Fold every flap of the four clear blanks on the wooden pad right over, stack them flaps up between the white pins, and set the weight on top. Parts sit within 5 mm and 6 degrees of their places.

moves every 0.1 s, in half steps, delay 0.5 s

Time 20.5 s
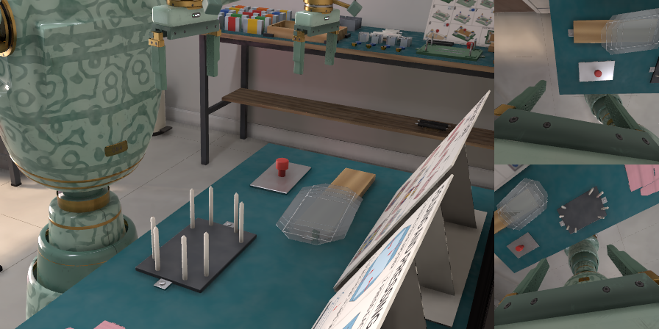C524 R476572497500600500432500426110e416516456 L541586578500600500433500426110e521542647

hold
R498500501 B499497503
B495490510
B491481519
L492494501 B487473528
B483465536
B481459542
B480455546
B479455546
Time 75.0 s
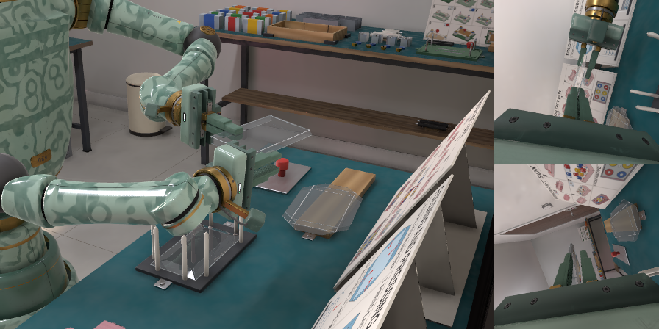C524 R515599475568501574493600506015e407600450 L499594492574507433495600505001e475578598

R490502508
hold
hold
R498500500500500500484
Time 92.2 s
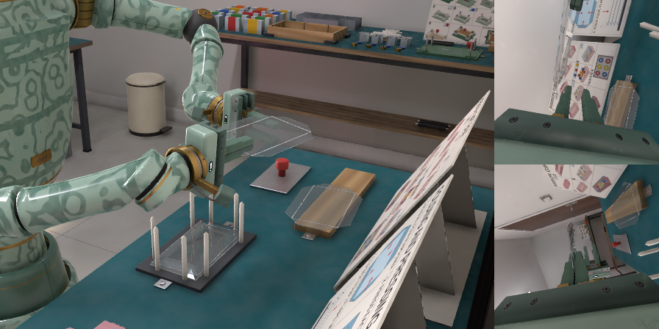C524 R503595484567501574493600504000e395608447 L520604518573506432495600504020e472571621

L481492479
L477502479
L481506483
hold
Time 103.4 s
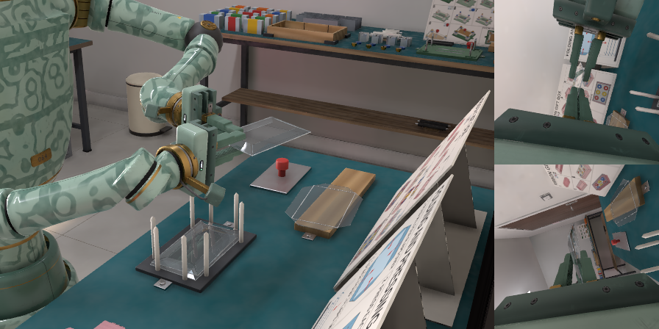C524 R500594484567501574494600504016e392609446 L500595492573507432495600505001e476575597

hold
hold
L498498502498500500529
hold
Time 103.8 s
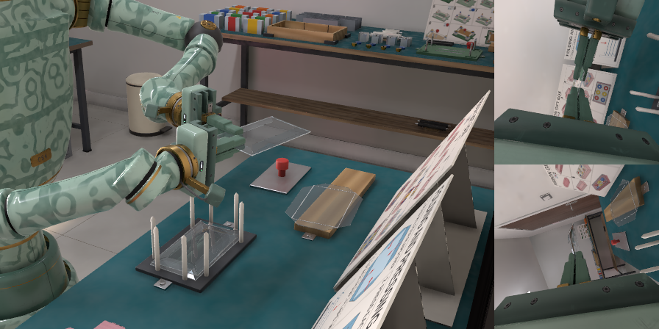C524 R500594484567501574494600504001e392609446 L500595492573507432495600505001e476575597

hold
L500500500
R490498490 L511500518
R475498473 L530500551
R460498458 L546498576e498470578
R450498448 L556498585e494464584
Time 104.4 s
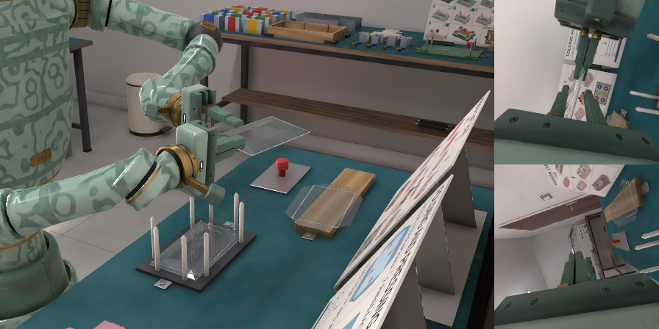C524 R500594484567501574494600504001e392609446 L499595492573507432495600504030e476575597

R452504454496498500500 L560504579e486476581
R463516472490492502500 L561518573e483486567
R471524485486486505500 L551538554504496506500
R473528489486486507500 L531560523511486516500
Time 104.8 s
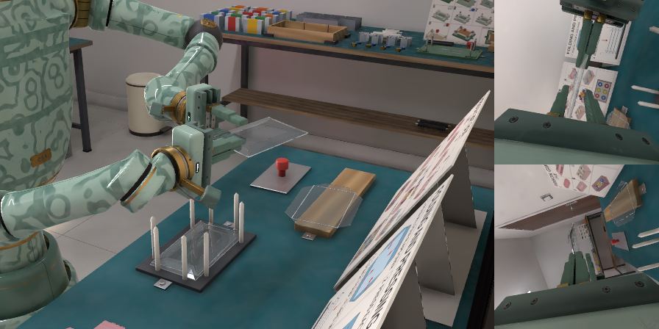C524 R497594481568501574493600504001e390610444 L503595497573507432495600504030e476574602

R473528489486486507500 L514572499515478521497
R473528487484486507500 L506574494517476523500e510518453
R473526489484486505500 L506576496517476525500e510516447
R471526489484486505500 L508576496517476525500e508518448
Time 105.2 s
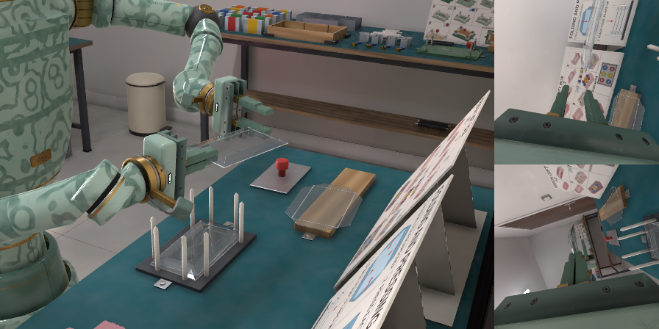C524 R488596472566505575492600500001e382610437 L515596514573507432494600504030e474568619

R471528489484484507500 L506576494517476525497e505522446
R473528487484486507500 L504576494517476525500e503522444
R480520491488490505500 L504558498513482519500e502516456
R488510497494494502500 L502526500506490510500
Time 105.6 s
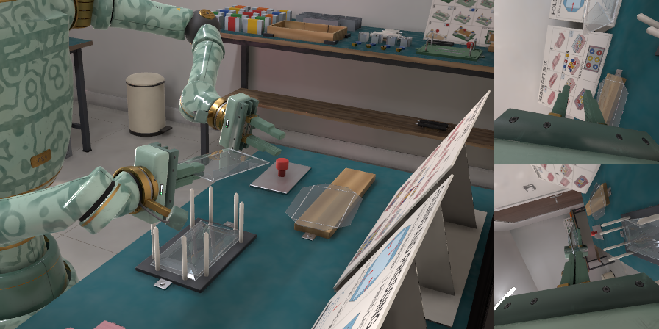C524 R482602469557516580488599488001e380607433 L520611516579523444480597511027e474571614

hold
hold
hold
L498498500
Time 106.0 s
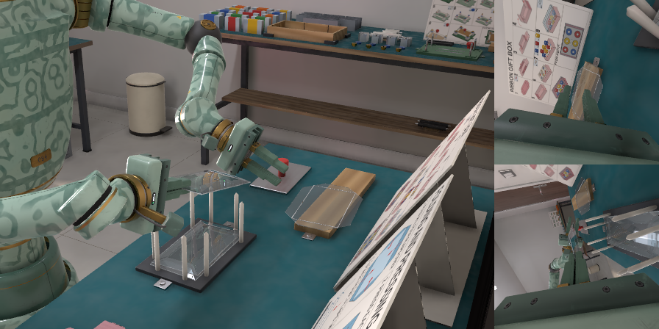C524 R476608467548528583486596476001e379604429 L522628515581544462460590518024e476576603

R500502500 L498502500
R500514498 L500524502
R500528496500498500500 L502546502500502500500
R500542498 L504548500
R500554500 L506540498
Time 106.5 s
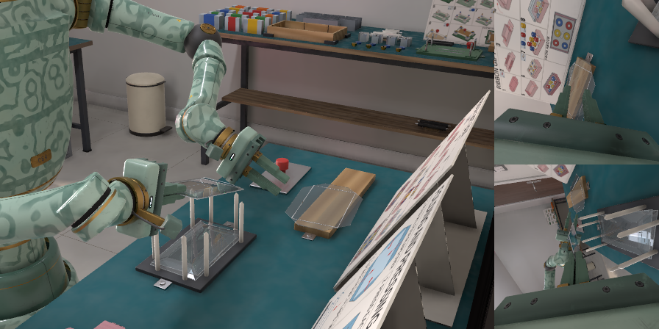C524 R475610466545531584485595473001e379603428 L522631515581549467455587518024e476577600

R498564500 L512524495
R500566502 L518512493
R500556504 L518506493
R502540506 L514502495
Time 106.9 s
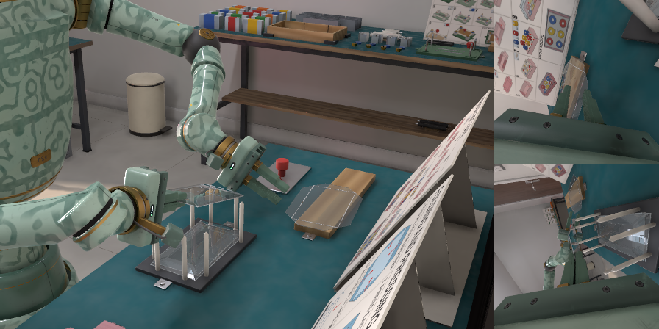C524 R475614466545531584486595473001e379604429 L523638515581549467455587519024e475580599

R500522502 L508500498
L502498498
hold
hold
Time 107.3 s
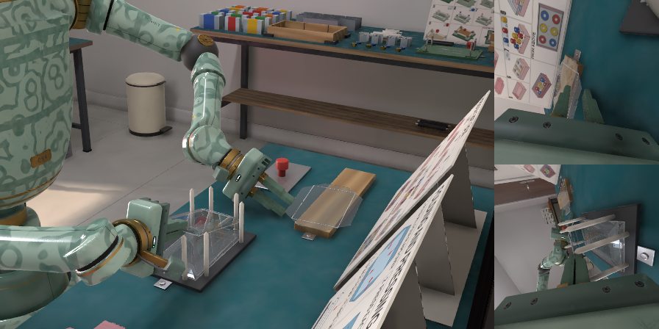C524 R475628466544530584486595473001e380608434 L526643514581548467455587519024e474582596

hold
R500500502500500500519 L498494502498500498500
R500500500500500500540 L498490502498500494500e500496502
R498498500500500500530 L500490500498500492500
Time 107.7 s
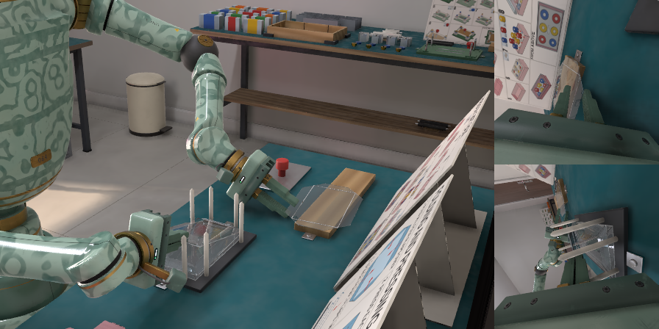C524 R476632466545531584486595473001e381609436 L527643513581549466455587519024e474582595

R498498500500500500522 L500492498496500492476
R498500498
R498498496
R493498488
R487498481 L498496500
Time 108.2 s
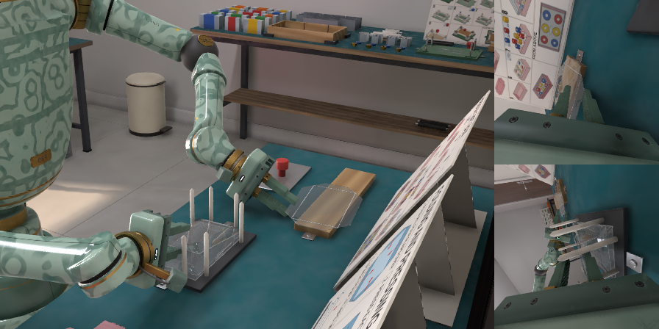C524 R476632466545531584486595473040e381609436 L527642514582547466457588518024e474582595

R481500471
R478498463 L500496500500500498500
R476494457 L500490500495500488500
R478482459500500500494 L500480500491500476500
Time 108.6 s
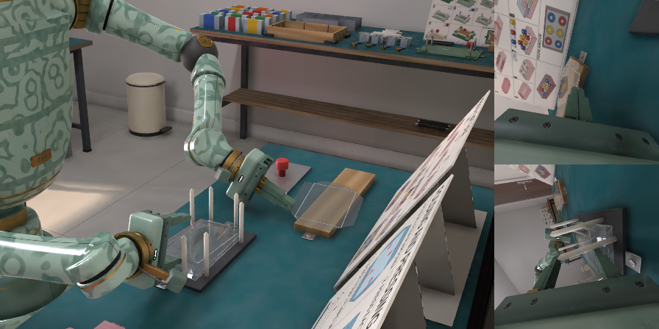C524 R475632466545531584486595473062e381609436 L527641513583543465460590516000e474583595

R485450473 L500470502487500473500
R493416488500500500493 L498462502487500471500
R498404498 L498448502489500474500e498504506
R500402498500500500493 L496436500491500478500e505490512
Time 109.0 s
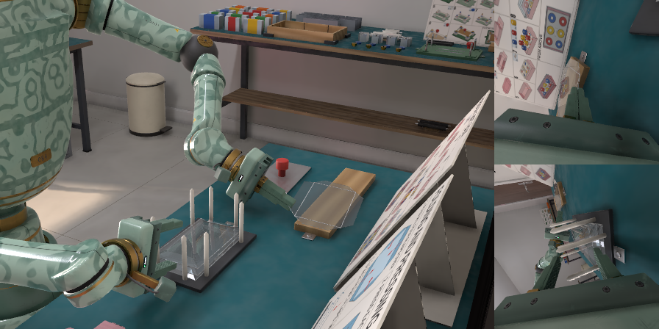C524 R472632460545531584486595473062e378608433 L527641513583543465461590516000e474583595

R504402502498502500500 L482422499495504486500e509476524
R512404507496506502493 L466410498498510494500e512464535
R525408517494510504500 L454406494498512498500e512458537
R535416526492514506494 L447412488500514500500
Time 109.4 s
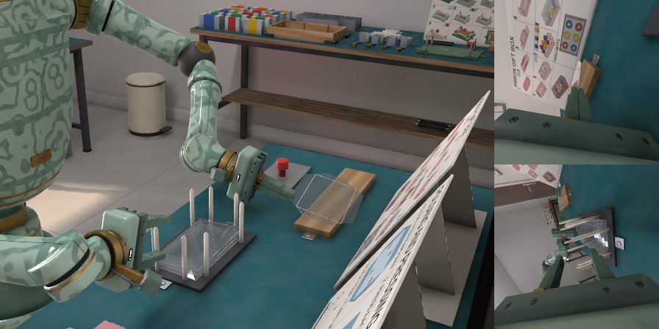C524 R469622453545531584485595473049e374604427 L527635513590524462478597509000e472587597

R548428534490518506500 L439422477500518500500
R556438539488522509494 L428432465500520498500
R560440543486524509500 L420448454500522498500e507484486
R558446541486524509500 L415462444498524498500e509488474
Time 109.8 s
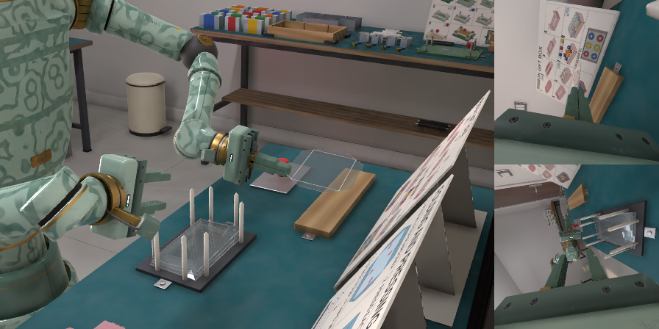C524 R470601454547533582484594471035e375597421 L523619513590513458489599505000e473582602

R537468526492516504500 L413470440498526498500e506494466
R512488509 L417474444500524498500e504496466
L446482464500516500500
L479492487
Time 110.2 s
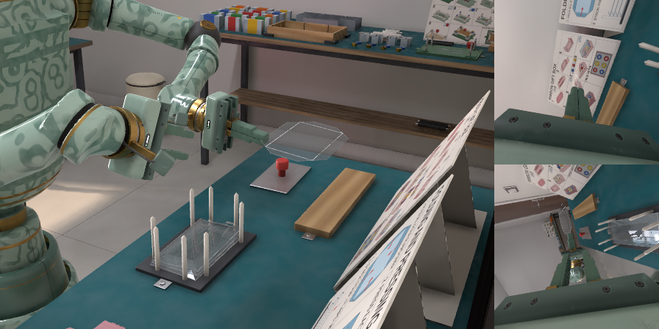C524 R480585461554542573474591467023e383588420 L510602508584512448489599507000e475576606

R500500500498500500500
hold
hold
hold
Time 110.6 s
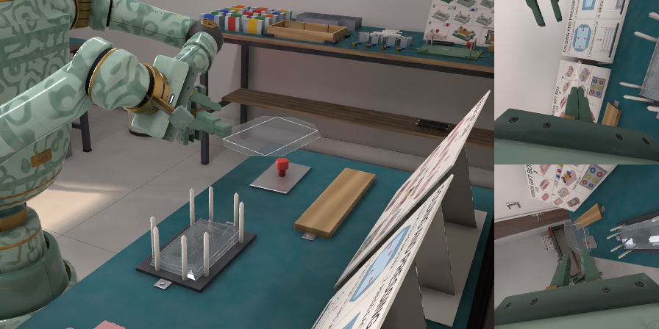C524 R488578467560548564467588465023e391582421 L492595496574511433492599508000e477574599

hold
R504516506512500493500
R506532510523498485500
R506538510527498481500
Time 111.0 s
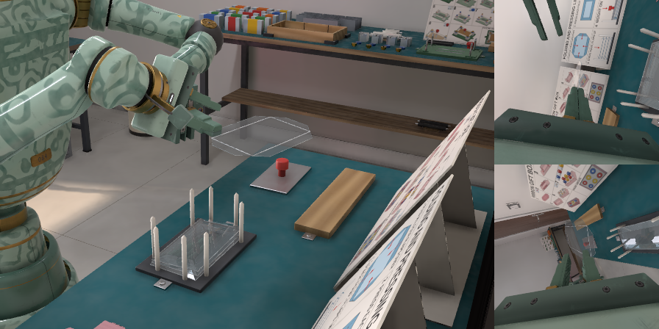C524 R488578467560549563467587464023e391582421 L490594494572512431491599508000e477574598

R506536508527500481500
R506536508525500483500
R508536510525500483500
R511536512525500481500
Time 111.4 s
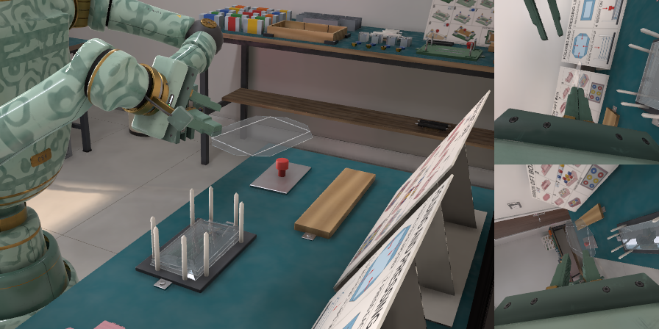C524 R489579467561545565468589467023e390584421 L490594495572511431491599508000e477574598

R513534517525500483500
R528522533518500489500
R542512550508500494500
R549504558502500498500
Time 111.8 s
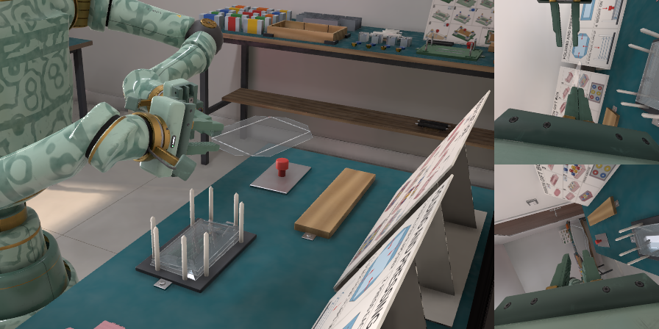C524 R490587469565523572481597485023e386598428 L490594494572512431491599508000e477574598

R547502556
R528500533
R509498512
hold
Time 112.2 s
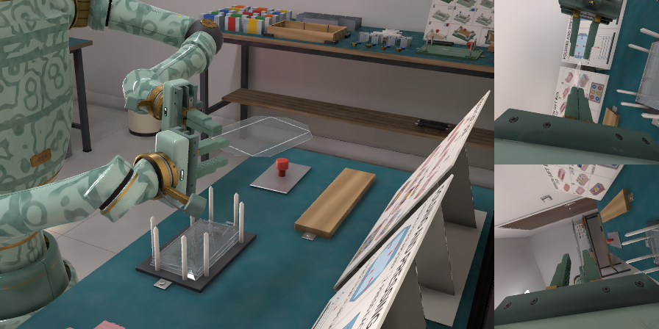C524 R494594473566503575493600502023e388608439 L490594494572512431491599508000e477574598

R498498500500500500476
hold
hold
hold
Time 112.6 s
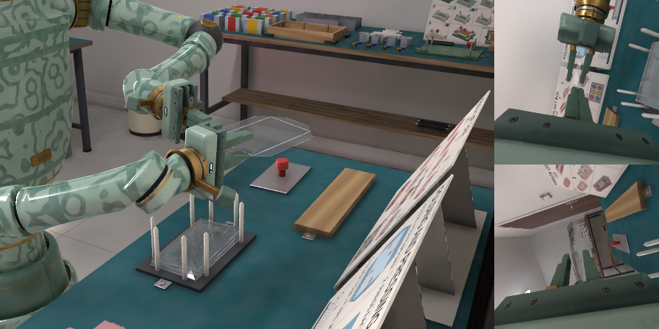C524 R503595483566501575494600503023e396607446 L490594495572511431491599508000e477574598

hold
hold
L500500500500500500520
hold
